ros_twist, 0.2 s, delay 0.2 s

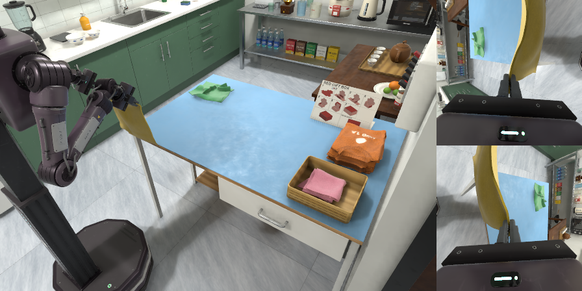R 414 -118 1073, 64 20 -74, 75 0 66, 3. L 414 110 1073, 64 -21 -74, -75 1 -66, 3. Base. Camera -264 -1130 1739, 60 49 -63, 59 -81 -6

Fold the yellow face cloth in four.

right_twist: {linear: {x: 0.041, y: 0.012, z: -0.087}, angular: {x: 0.01, y: 0.24, z: 0.00}}
right_gripper: {position: 0.000}
left_twist: {linear: {x: 0.040, y: 0.010, z: -0.089}, angular: {x: 0.00, y: 0.24, z: -0.01}}
left_gripper: {position: 0.000}
cmd_vel: {linear: {x: 0.000, y: 0.000}, angular: {z: 0.00}}
